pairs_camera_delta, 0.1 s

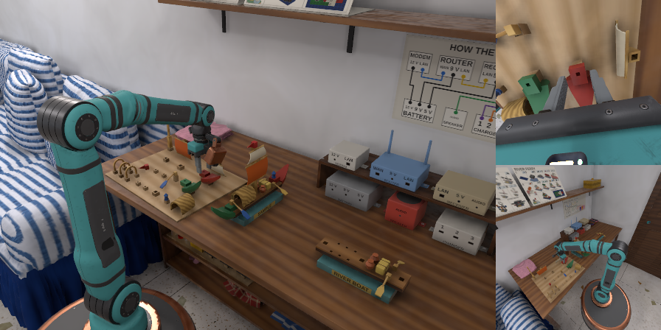R -171 11 1558, 0 87 48, 69 -35 63, 40. Base. Camera 1609, -1 -88 -48

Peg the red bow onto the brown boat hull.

position x=+0 y=+14 z=+8 | base forward=+0 left=+0 turn_left=+0.0
